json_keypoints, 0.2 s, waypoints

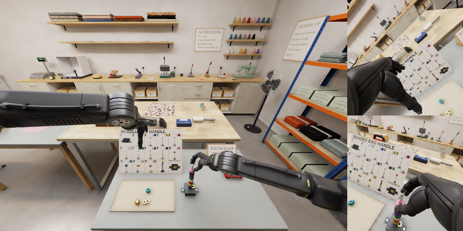R 509 -110 228, 0 50 -86, 100 0 0, 28, tips 12 19 105, 20 59 105, 6 60 105, -9 36 47, -18 35 43. L 502 112 424, 0 0 -100, -100 0 0, 81, tips 13 10 103, 18 -89 104, 3 -90 105, -11 -90 102, -24 -88 86. Base. Camera 145 -3 736, 86 -2 -51, -2 -100 0
{"right": {"points": [508.9, -170.0, 331.4, 485.0, -109.6, 227.6, 533.1, -109.8, 227.6], "thumb": [11.8, 18.9, 104.8], "index": [20.0, 59.5, 105.2], "middle": [6.1, 59.7, 105.0], "ring": [-8.9, 35.6, 47.5], "little": [-18.5, 34.8, 43.5]}, "left": {"points": [502.3, 112.1, 543.9, 451.7, 112.1, 424.1, 552.3, 112.2, 423.8], "thumb": [12.7, 10.4, 103.3], "index": [17.7, -89.1, 104.2], "middle": [3.4, -89.6, 105.2], "ring": [-10.5, -90.1, 102.1], "little": [-23.6, -87.9, 85.7]}, "base": [0.0, 0.0, 0.000]}

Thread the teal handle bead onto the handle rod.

{"right": {"points": [503.7, -140.3, 374.8, 474.5, -80.0, 271.0, 533.0, -80.1, 271.0], "thumb": [12.8, 13.9, 104.8], "index": [19.9, 64.8, 105.1], "middle": [5.1, 64.7, 105.0], "ring": [-8.9, 33.6, 52.2], "little": [-17.5, 32.8, 48.5]}, "left": {"points": [502.0, 112.4, 544.0, 451.5, 112.4, 424.1, 552.1, 112.5, 423.9]}, "base": [0.2, 0.0, 0.000]}
